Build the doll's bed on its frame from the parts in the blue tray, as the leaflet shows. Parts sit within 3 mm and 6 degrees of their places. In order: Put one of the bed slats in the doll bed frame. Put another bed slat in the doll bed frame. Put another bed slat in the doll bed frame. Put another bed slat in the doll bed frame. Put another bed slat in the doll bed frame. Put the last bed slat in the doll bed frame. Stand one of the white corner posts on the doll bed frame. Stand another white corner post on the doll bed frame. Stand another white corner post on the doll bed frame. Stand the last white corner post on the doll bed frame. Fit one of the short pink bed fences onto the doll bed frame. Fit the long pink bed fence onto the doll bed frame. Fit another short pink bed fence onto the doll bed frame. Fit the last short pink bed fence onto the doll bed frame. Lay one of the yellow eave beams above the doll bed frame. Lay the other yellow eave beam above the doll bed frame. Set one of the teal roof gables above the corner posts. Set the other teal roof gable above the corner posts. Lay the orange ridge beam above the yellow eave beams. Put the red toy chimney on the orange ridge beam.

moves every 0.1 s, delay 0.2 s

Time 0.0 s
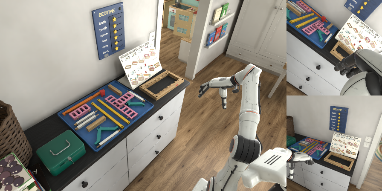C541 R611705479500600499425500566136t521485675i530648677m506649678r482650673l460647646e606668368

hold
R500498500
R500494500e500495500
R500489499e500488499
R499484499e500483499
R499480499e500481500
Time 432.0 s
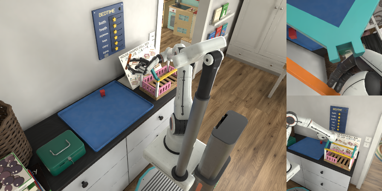C541 R482681546404475511475563426018t522547676i534586678m508586677r486561579l469559572e554624470

R523488511474510507500
R524489512473509508500
R524490512473508509500
R523492514474508510500
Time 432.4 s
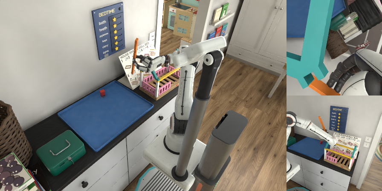C541 R492676553410478537458526413018t522547676i534586678m508586677r486561579l469559572e558623469

R524492515474508512500
R524493516475507513500
R525494516475506513500
R526495517475505514500
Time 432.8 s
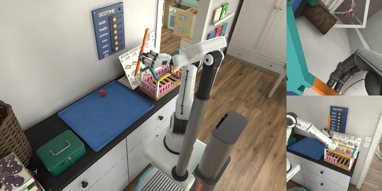C541 R503673560418484555448483417018t522547676i534586678m508586677r486561579l469559572e562624470

R526496518475504515500
R527498519476504516500
R528500519476504517500
R529502519477503518500
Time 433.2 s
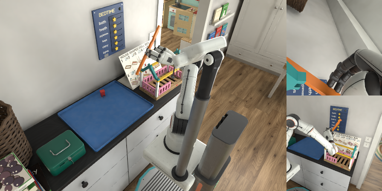C541 R515672569424491565451442435018t522547676i534586678m508586677r486561579l469559572e565626474

R530504519478502518500
R534506521478502519500
R535507521478502519500
R536509520479502519500
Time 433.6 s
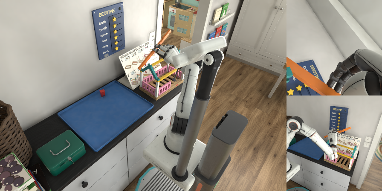C541 R529674579427496569469412463018t522547676i534586678m508586677r486561579l469559572e569630479

R536512517480502518500
R529519513485501515500
R519525508490501510500
R509524503495502505500
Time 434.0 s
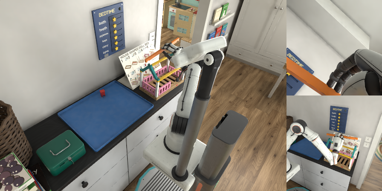C541 R544678588428498570496400492018t522547676i534586678m508586677r486561579l469559572e574635484

R501518499
R498510498t503529489
hold
hold
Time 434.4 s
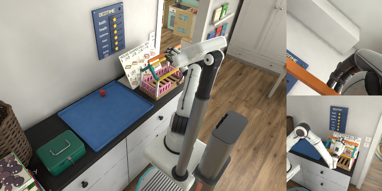C541 R548688589429497570503400499018t522547676i534586678m508586677r486561579l469559572e576640490

hold
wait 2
R498499498
hold
hold
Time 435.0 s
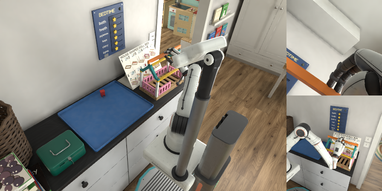C541 R548688589429497571503400499018t522547676i534586678m508586677r486561579l469559572e577641490

R499499498
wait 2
R500502498499500498500
R500505497499500497500
R500504497
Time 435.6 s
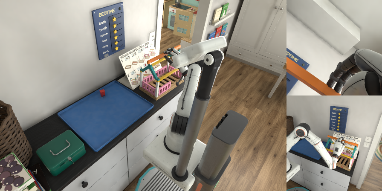C541 R548688589429497571503400499018t522547676i534586678m508586677r486561579l469559572e576640490

R500502498500500499500
hold
hold
hold
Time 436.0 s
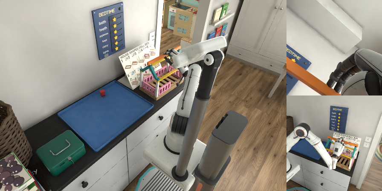C541 R548690588429500571500400500018t522547676i534586678m508586677r486561579l469559572e577640490

R500499499
R500500500
R500501500t502529490m500487495
R499501499
R499501498
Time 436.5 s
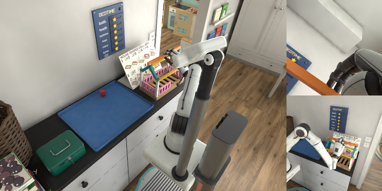C541 R548691589429500571499400500018t522547676i534586678m508586677r486561579l469559572e577641490

R499501498
hold
R500500499
R500501499
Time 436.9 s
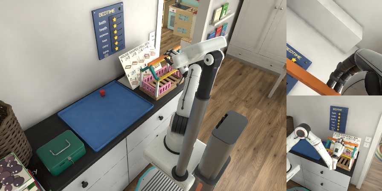C541 R548692589429500571500400500018t521547676i534586678m509586678r486561579l469559572e577641491

R499501499
R499501499
R499502498
R500502498
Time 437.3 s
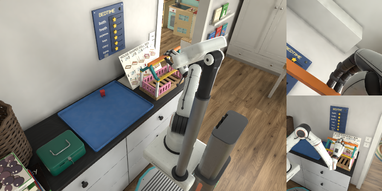C541 R548692589429500571500400500018t521547676i534586678m509586678r486561579l469559572e577642491

R500502499
R500501499
R499501499
R499502498
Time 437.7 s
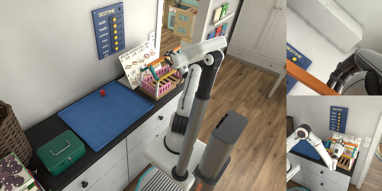C541 R548694589429500571499400500018t521547676i534586677m509587678r486561579l469559572e578642492

R499502498
R499499499
hold
hold
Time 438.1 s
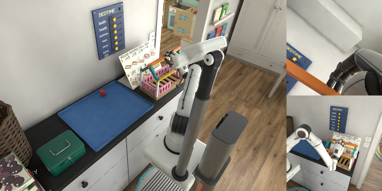C541 R548694589429500571500400500018t521548676i534586678m509587678r486561579l469559572e578643492

hold
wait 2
R500494499
R500489499
R500486498
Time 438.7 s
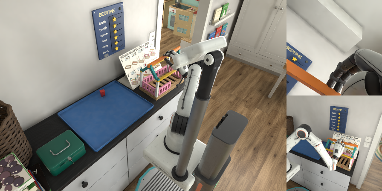C541 R548694589429500571500400500018t521547676i534586678m509587678r486561579l469559572e578643492

R499487498
R499491498
R499497499
Rt504529490m499485494
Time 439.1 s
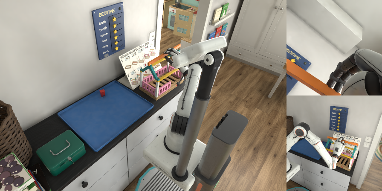C541 R548689589429500571499400500018t521547676i534586678m509587678r486561579l469559572e577640489

R500499499
hold
R500501498500501501500
R499503498499501502500
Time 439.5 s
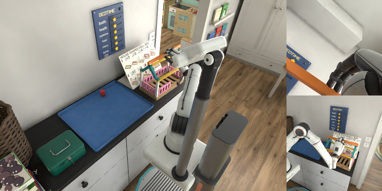C541 R548689589429500571499400500018t521547676i534586678m509586678r486561579l469559572e577639489

R499503499499501502500
R499502499499501501500
hold
R499500498
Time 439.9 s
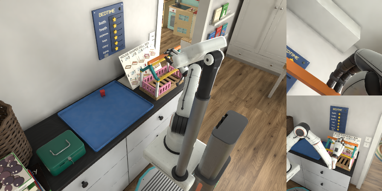C541 R548690589430500572502400501018t521547676i534586678m509586678r486561579l469559572e576640489

hold
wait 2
R500500499
R500502499
hold
